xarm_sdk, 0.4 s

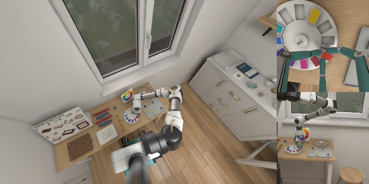R 368 -125 789, 0 0 -100, -19 -98 0, 17, tips 0 -11 197, 15 8 198, -14 7 198. Base. Camera 37 -29 1996, 44 -15 -89, -33 -94 0
arm.set_servo_cartesian([368.2, -124.9, 789.3, -179.7, -0.2, -11.1])
arm.set_gripper_position(81)
arm.move_thumb(0.0, -11.0, 197.1)
arm.move_index(15.4, 7.8, 198.3)
arm.move_middle(-14.1, 7.2, 198.3)
base.move(0.0, 0.0, 0.0)

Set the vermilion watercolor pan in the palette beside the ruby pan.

arm.set_servo_cartesian([368.3, -123.9, 789.5, -182.3, -0.2, -11.1])
arm.set_gripper_position(3)
arm.move_thumb(0.0, -6.0, 195.1)
arm.move_index(1.4, 0.8, 193.3)
arm.move_middle(-0.1, 0.2, 193.3)
base.move(-0.1, 0.0, 0.0)
